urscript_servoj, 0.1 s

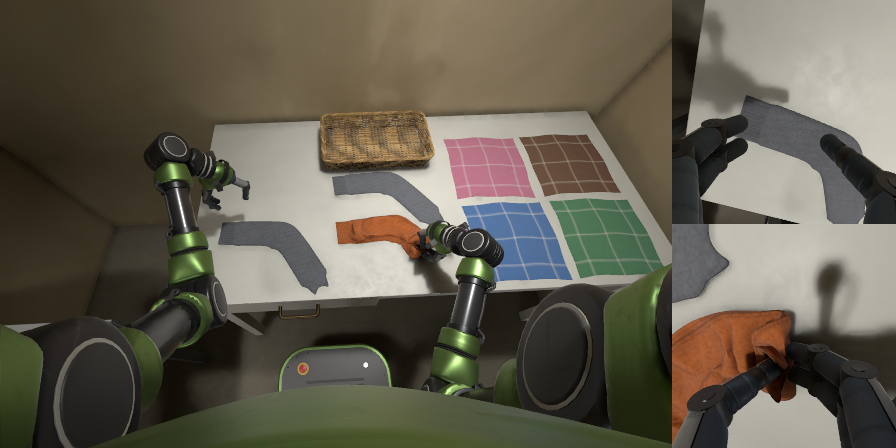R joints 25 -14 110 42 -68 120, 436 -292 836, 14 8 -99, -86 -48 -16, 1, tips 0 -9 144, 12 10 146, -12 9 146. L joints 15 20 88 42 -104 102, 583 280 927, 0 0 -100, 25 -97 0, 65, tips 0 42 146, 12 -40 147, -12 -40 147. Torso joints 677. Base. Head -3 62. Camera 97 -3 1663, 47 -2 -88, -5 -100 0
servoj([0.4391, -0.2488, 1.9274, 0.7260, -1.1904, 2.0862]) # right
rq_move(252) # right
set_thumb([0.000, -0.009, 0.144]) # right
set_index([0.012, 0.010, 0.146]) # right
set_middle([-0.012, 0.009, 0.146]) # right
servoj([0.2596, 0.3470, 1.5438, 0.7279, -1.8146, 1.7749]) # left
rq_move(124) # left
set_thumb([0.000, 0.042, 0.146]) # left
set_index([0.012, -0.040, 0.147]) # left
set_middle([-0.012, -0.040, 0.147]) # left
set_torso([0.677])
set_base([0.000, 0.000, 0.0000])
set_head([-0.0523, 1.0822])

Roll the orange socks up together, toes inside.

servoj([0.3292, -0.1765, 1.9261, 0.5220, -1.2885, 2.2542]) # right
rq_move(255) # right
set_thumb([0.000, -0.006, 0.143]) # right
set_index([0.012, 0.008, 0.144]) # right
set_middle([-0.012, 0.006, 0.144]) # right
rq_move(123) # left
set_index([0.012, -0.041, 0.147]) # left
set_middle([-0.012, -0.041, 0.147]) # left
